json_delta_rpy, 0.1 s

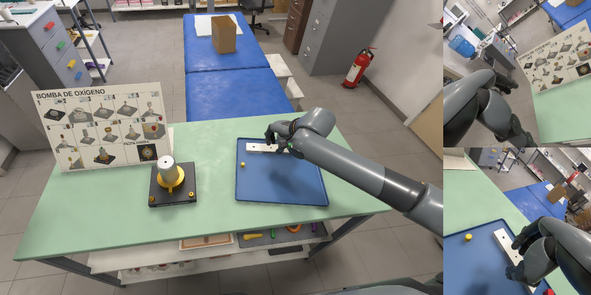R 569 -259 115, 0 0 -100, 97 24 0, 30, tips 17 24 123, 26 70 125, 6 70 125, -13 40 67. L 358 422 456, -1 0 -100, -95 -30 1, 96, tips 17 13 122, 29 -106 123, 6 -107 125, -18 -107 121. Base. Head -8 50. Camera 126 -11 678, 63 -9 -77, -14 -99 0

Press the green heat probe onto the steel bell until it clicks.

{"right": {"position": {"x": 10.0, "y": -20.1, "z": -2.1}, "rotation": {"roll": -0.4, "pitch": 0.2, "yaw": -0.6}, "grip": 0.32}}
